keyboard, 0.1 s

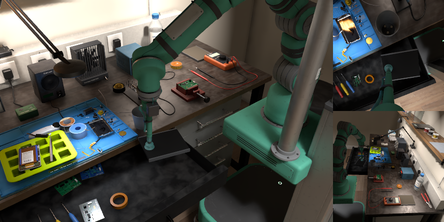R -53 699 768, -2 100 1, 93 2 37, 0. Camera 805, 0 58 81, 100 0 0

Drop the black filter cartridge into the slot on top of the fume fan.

> r25 w7 i1 e3 j1
